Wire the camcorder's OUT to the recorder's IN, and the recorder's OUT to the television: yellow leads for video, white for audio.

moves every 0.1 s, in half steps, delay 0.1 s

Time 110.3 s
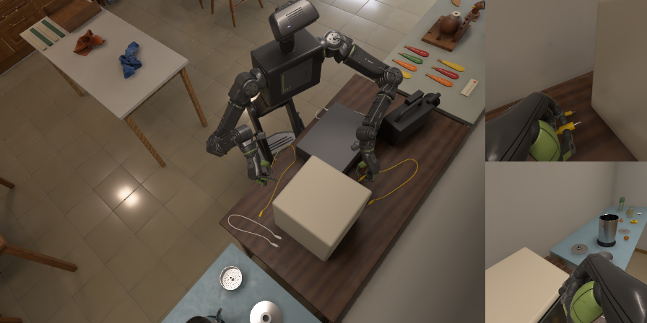C560 R491786387567571478469500405000t521544581i517547624m506544574r490540566l478539560e426812449 L592843412465588467431500573000t518465606i519444608m507455562r490457556l478458551e634791512

L473442589493464509500t504473480i506525478
L476452581493466507500
L478458569493470505500
L482470554495478503500
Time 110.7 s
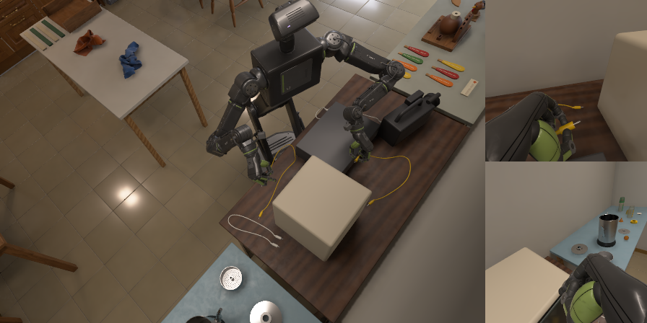C560 R491786387567571478469500405000t521544581i517547624m506544574r490540566l478539560e426812449 L587830429471583453415500553000t518464606i519444608m507455562r490457556l478458551e636793517

L488480541498484502500
L493488521498492502500
Lt503475482i506525479r500499499e501494496
Lt502479485i505522483m500500499l500500499
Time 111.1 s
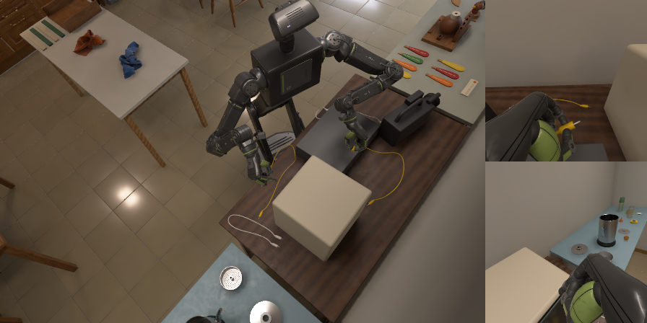C560 R491786387567571478469500405000t521544581i517547624m506544574r490540566l478539560e426812449 L584826436474582448410500544000t518464606i519444608m507455562r490457556l478458551e635794517

Lt501482489i504519487m500499498r500499498l500499499
Lt501487492i503515490
L499498504t501488493i503513491 B498502506
Lm500501501l500501501 B495506517
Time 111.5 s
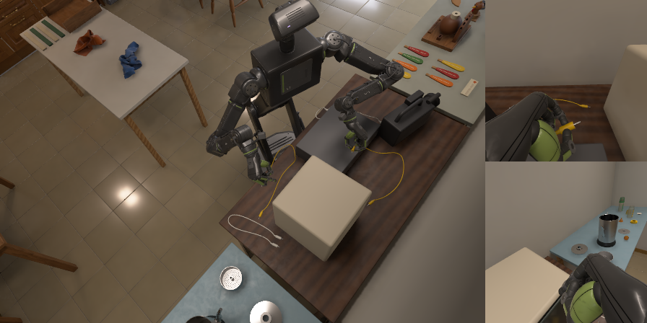C560 R492786387567571478469500405000t521544581i517547624m506544574r490540566l478539560e427812449 L585827436474582448410500544001t518465606i519444608m507454560r490456554l478457550e636793518

B491510531
Lm500501502r500500501l501501501 B487513543
B483517553
B481520561
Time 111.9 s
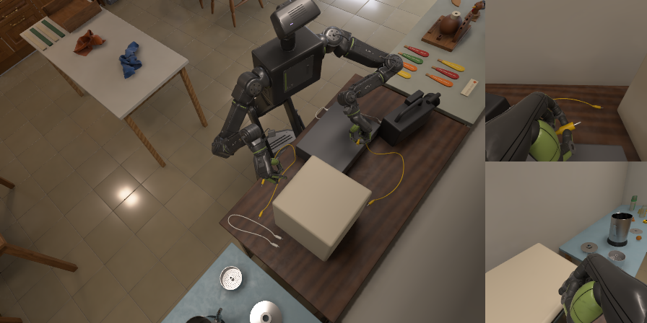C560 R509786392569571485479500402000t521544581i517547624m506544574r490540566l478539560e440812446 L596827450480582446406500535000t518465606i519445608m507455562r490456555l478458550e639793541

B479521569
B477522572
B476522574
B477522572
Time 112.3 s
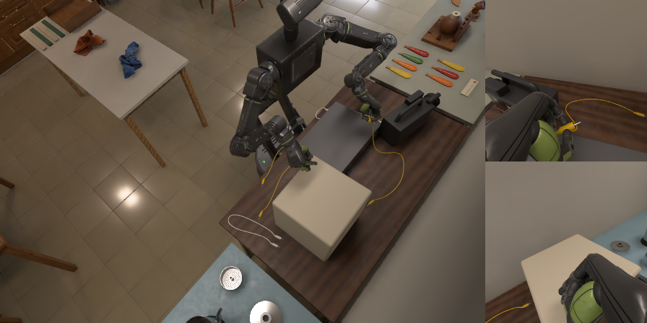C560 R542786407570571500500500400000t521544581i517547624m506544574r490540566l478539560e463812445 L615827483492582443401500514000t518465606i519445608m507455563r490456555l478458551e637793581

B479521568
B481519562
B483517555
B487514545
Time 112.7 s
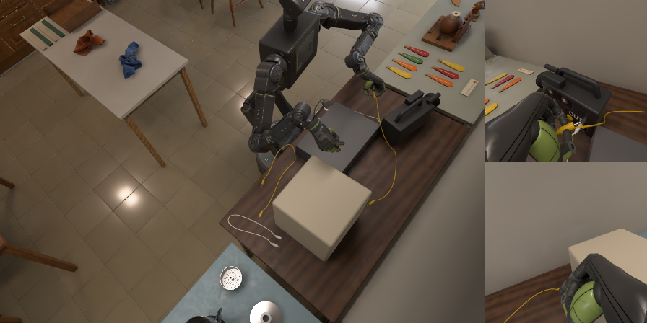C560 R570786428569571515521500402000t521544581i517547624m506544574r490540566l478539560e484812449 L625827517504582442400500494000t518465606i519445608m507455563r490456555l478458551e627793616

L498498500 B490510532
B494506520
hold
hold
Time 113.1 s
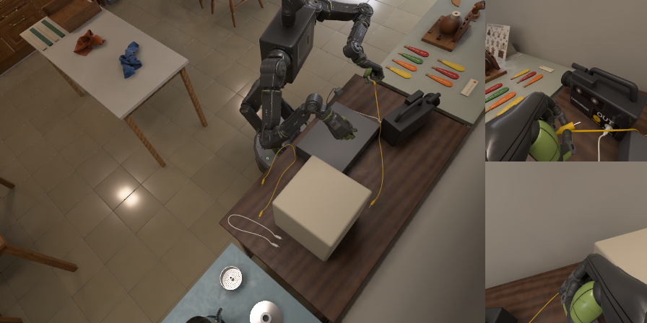C560 R580786439567571520529500404000t521544581i517547624m506544574r490540566l478539560e491812451 L628826532509582443401500485000t518465606i519445608m507455563r490456555l478458551e623793628

hold
hold
hold
hold
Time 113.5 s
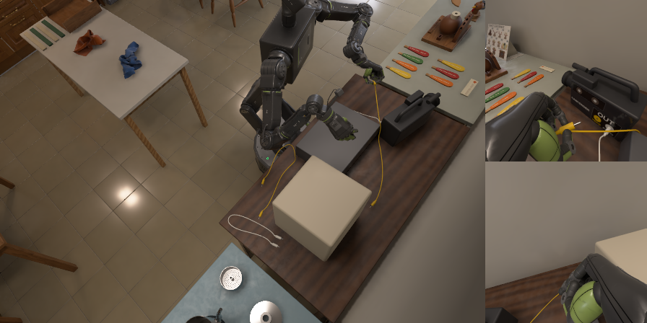C560 R580787438567571521529500404000t521544581i517547624m506544574r490540566l478539560e491812451 L628827531509582443401500485000t518465606i519445608m507455563r490456555l478458551e623793627

hold
hold
hold
hold
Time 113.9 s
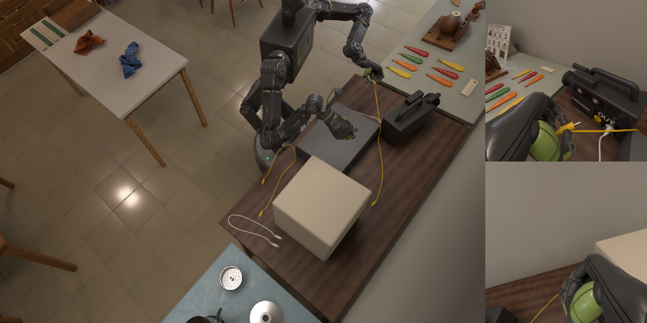C560 R580786438567571521529500404000t521544581i517547624m506544574r490540566l478539560e491812451 L628827531509582443401500485000t518465606i519445608m507455563r490456555l478458551e623793627

hold
hold
R522504515497494504500 L500506498502496502500
R549512525497486508500 L505518493503494507500
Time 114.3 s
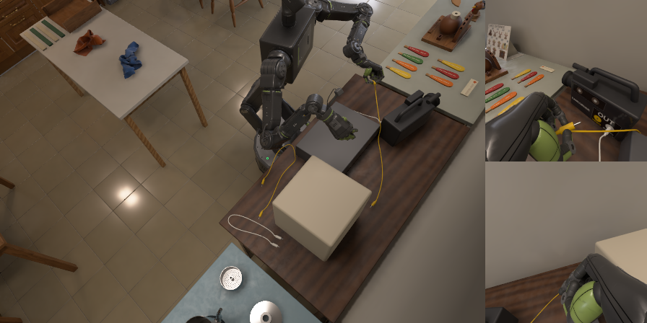C560 R580787439567571521530500404000t521544581i517547624m506544574r490540566l478539560e492811450 L628827531509582443401500484000t518465606i519445608m507455563r490456555l478458551e623794626

R572520533497482510500 L510532487504490511500
R587524541494478511500 L515542480506484515500
R596526549494474513500 L521560471509478522500
R598526549492474515500 L524578463510474528500e493528436
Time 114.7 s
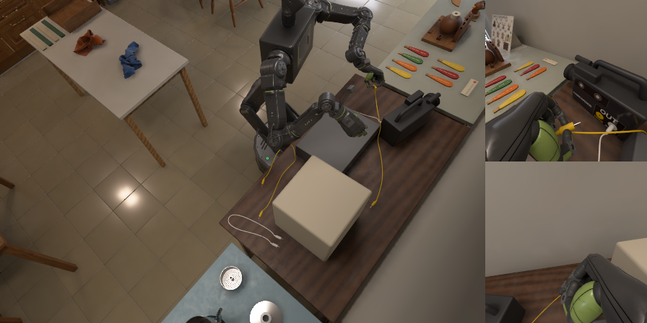C560 R597792446557578528544500410000t521544581i517547624m506544574r490540566l478539560e507809449 L631835527506585447404491475000t518465606i519445608m507455563r490456555l478458551e622799618

R602528552490472513500 L529590456507470533500t501486492i503515490e488530430
R602528550490472513500 L531594454507470533500t502483490i504517487e482530429
R604528552490472513500 L529586456504476527500t502480488i505519485
R604528552490472511500 L526570459501484518500t502478486i505521483
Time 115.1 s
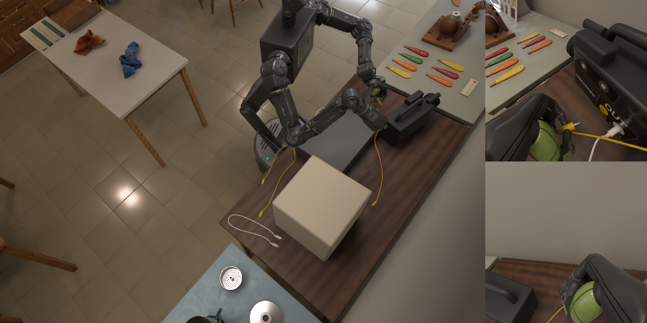C560 R620799457541585533562500422000t521544581i517547624m506544574r490540566l478539560e527806453 L637856517495588453416471454000t518465606i519445608m507455563r490456555l478458551e618805603

R602528552488474510500 L523550469501492508500t503475483i506523480
R602528552486474510500 L518530476t503473481i506525478
R602528552487472508500 L508514489
R594530548489474508500 L500502498t503475482i506524479
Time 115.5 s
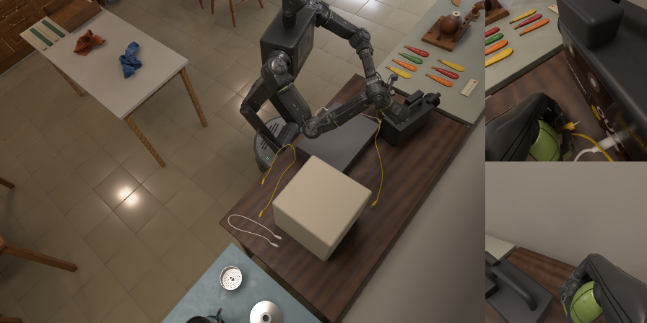C560 R642806468526591532577500436000t521544581i517547624m506544574r490540566l478539560e546801461 L641866510492588453421466449000t518464606i519444608m507455563r490456555l478458551e616807596

R571540539491482507500 Lt503479486i505522483m500499499r500500499l500499499
R545552525493488503500 Lt502483490i504518487m500499498r500499498
R521550511 Lt501487493i503515490
R504540503 Lt501488494i503514491r499500500
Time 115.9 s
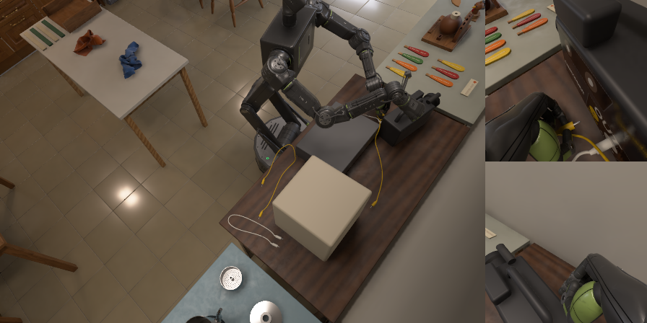C560 R656816475517594529585501447000t521544581i517547624m506544574r490540566l478539560e554799468 L641866510492588453421466449000t518465606i519444608m507454561r490456554l478457550e616808596

R498522502 Lt501488493m500500501
hold
R498498502 L500498502
Lm500501501r500501501l501501501
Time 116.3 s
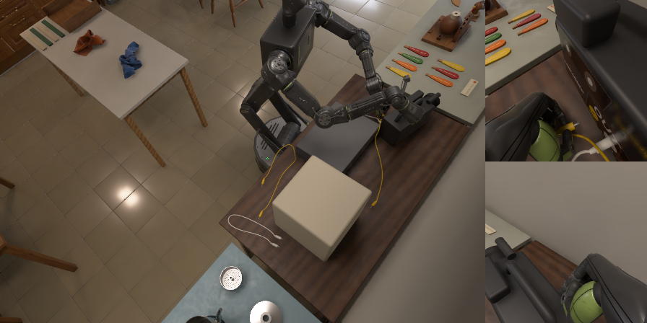C560 R656820475518594529585500447000t521544581i517547624m506544574r490540566l478539560e553801469 L641866510492588453421466449001t518465606i519445608m507454562r489456555l478457550e616808596

hold
hold
hold
R496496499
hold
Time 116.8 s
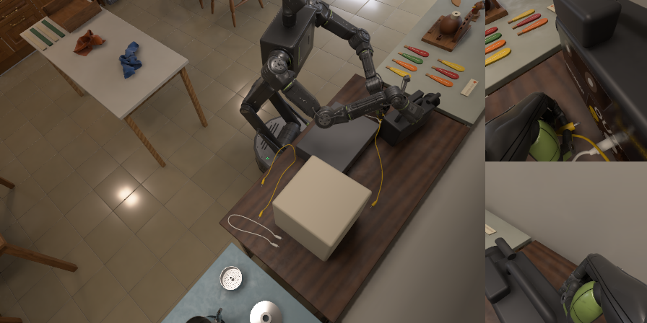C560 R656820475518594529585500447000t521544581i517547624m506544574r490540566l478539560e553801469 L642866510492588453421466449000t518465606i519445608m507455562r490457556l478458551e616808596

R498498500
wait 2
L500498500
L502498498500498500500
L503498494
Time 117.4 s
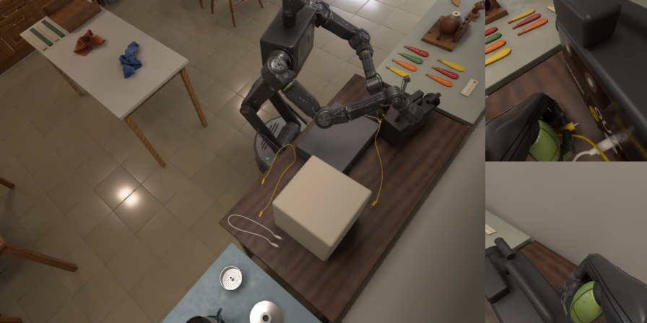C560 R656820475518594529585500447000t521544581i517547624m506544574r490540566l478539560e553801469 L642867510492588453421466449000t518465606i519445608m507455562r490457556l478458551e616807595

L505498493500498500500
L507498493500498500500
L505498493500498500500
L505498493
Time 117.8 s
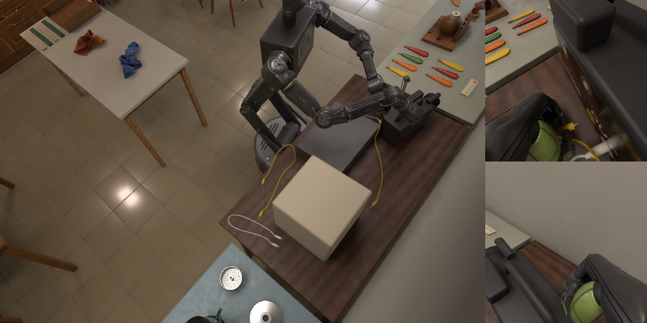C560 R656820474518594529585500447000t521544581i517547624m506544574r490540566l478539560e553801469 L643867508493588453422466448000t518465606i519445608m507455562r490457556l478458551e615807593

L505498493498498500500
L507498493
L505498493500498500500
L505496493
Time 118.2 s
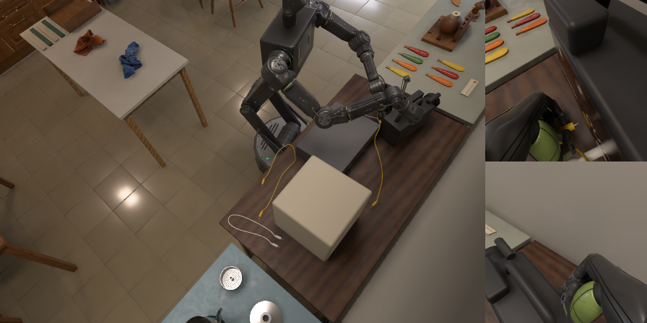C560 R656820475518594529585500447000t521544581i517547624m506544574r490540566l478539560e553801469 L645867506493588453422466447000t518465606i519445608m507455562r490457556l478458551e615807591

L503498494
L503498494
L503498494
L503498494
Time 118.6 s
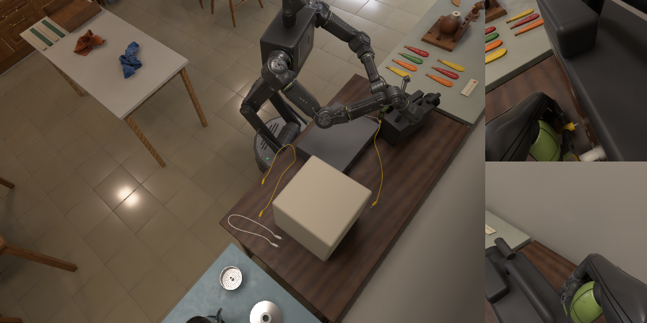C560 R656820474518594529585500447000t521544581i517547624m506544574r490540566l478539560e553801469 L646867505494588453423466447000t518465606i519445608m507455562r490457556l478458551e614806588

L503498496
hold
Lt501486492i503515489
Lt502483491i504517487
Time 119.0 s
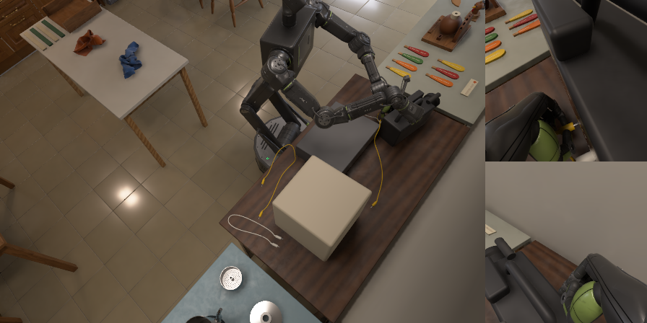C560 R656820475518594529585500447000t521544581i517547624m506544574r490540566l478539560e553801469 L647867504494588453423466447000t518465606i519445608m507455562r490457556l478458551e614806588

Lt502480488i504519484
Lt503478486i505522482
R500500502 Lt504474482i506524478
R502504502 Lt503477485i505522481r500499500
